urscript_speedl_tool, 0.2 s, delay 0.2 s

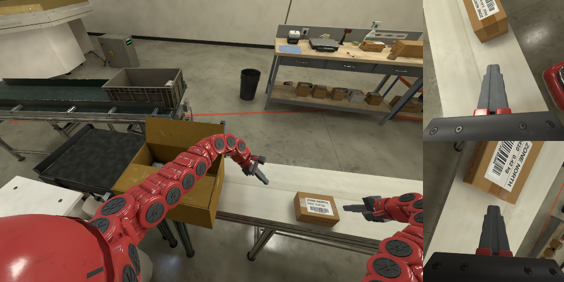R 562 700 306, -14 90 41, -18 -43 89, 0. L 241 667 413, 65 73 -20, -44 15 -88, 0. Camera 842, 0 71 71, 100 0 0

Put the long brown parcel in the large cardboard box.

speedl(in_tool([0.000, 0.000, 0.000, 0.00, 0.00, 0.00]), a=5) # right
rq_move(255) # right
speedl(in_tool([0.110, 0.022, 0.206, 0.07, -0.02, 0.07]), a=5) # left
rq_move(255) # left
